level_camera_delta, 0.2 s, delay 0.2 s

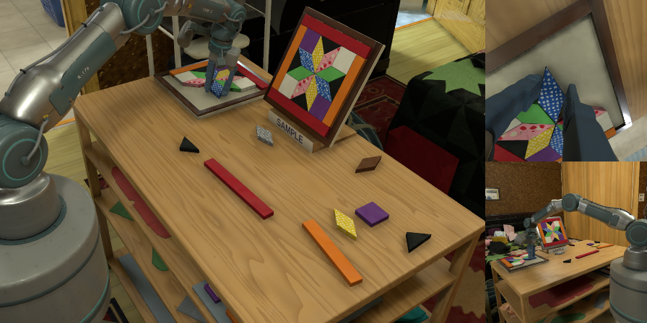R -87 804 1421, -23 97 6, -95 -23 19, 37. Base. Camera 840, 1 61 79, 100 -2 0

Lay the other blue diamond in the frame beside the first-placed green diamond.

R501502503500500500497 B500500500
